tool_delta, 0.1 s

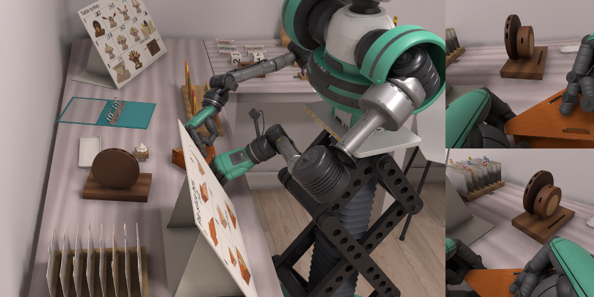R -2 913 1565, 24 82 -52, -90 -1 -43, 0, tips 21 44 80, 17 47 124, 6 44 75, -10 40 66, -23 39 60. L 29 950 1508, -35 85 39, 86 12 50, 0, tips 13 -39 123, 15 -62 125, 7 -44 64, -10 -43 57, -21 -41 52. Base. Camera 978, 3 50 87, 100 -5 0

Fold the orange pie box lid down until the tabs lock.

R495500508500500500500t500500500i499504501m500499500r500500500l500500500 L499501502500500500500t500497499i501506498m500500501r500501500l501500500
